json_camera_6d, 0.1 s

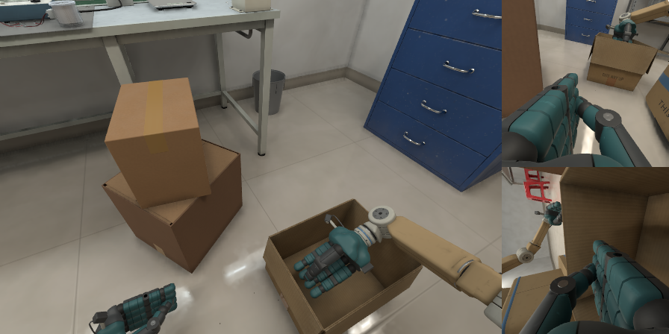R 178 316 668, -81 58 1, 39 53 75, 0, tips 0 14 179, 43 25 197, 14 25 197, -14 25 197, -43 25 197. L -246 413 656, 80 -21 56, 59 41 -70, 0, tips 0 -13 179, 43 -24 197, 14 -24 197, -14 -24 197, -43 -24 197. Head -26 43. Camera 911, 0 -73 -69
{"right": {"position": [0.178, 0.316, 0.668], "rotation": [-0.431, -0.615, 0.660, 0.389, 0.534, 0.751], "gripper": 0.000, "thumb": [0.000, 0.014, 0.179], "index": [0.043, 0.025, 0.197], "middle": [0.014, 0.025, 0.197], "ring": [-0.014, 0.025, 0.197], "little": [-0.043, 0.025, 0.197]}, "left": {"position": [-0.246, 0.413, 0.656], "rotation": [0.083, -0.887, -0.453, 0.588, 0.411, -0.697], "gripper": 0.000, "thumb": [0.000, -0.013, 0.179], "index": [0.043, -0.024, 0.197], "middle": [0.014, -0.024, 0.197], "ring": [-0.014, -0.024, 0.197], "little": [-0.043, -0.024, 0.197]}, "head": [-0.451, 0.752]}

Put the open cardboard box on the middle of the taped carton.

{"right": {"position": [0.161, 0.324, 0.661], "rotation": [-0.431, -0.615, 0.660, 0.389, 0.534, 0.751], "gripper": 0.000, "thumb": [0.000, 0.042, 0.157], "index": [0.043, 0.015, 0.195], "middle": [0.014, 0.017, 0.196], "ring": [-0.014, 0.017, 0.196], "little": [-0.043, 0.015, 0.195]}, "left": {"position": [-0.246, 0.413, 0.656], "rotation": [0.083, -0.887, -0.453, 0.588, 0.411, -0.697], "gripper": 0.000, "thumb": [0.000, -0.040, 0.159], "index": [0.043, -0.017, 0.196], "middle": [0.014, -0.011, 0.195], "ring": [-0.014, -0.011, 0.195], "little": [-0.043, -0.017, 0.196]}, "head": [-0.450, 0.752]}
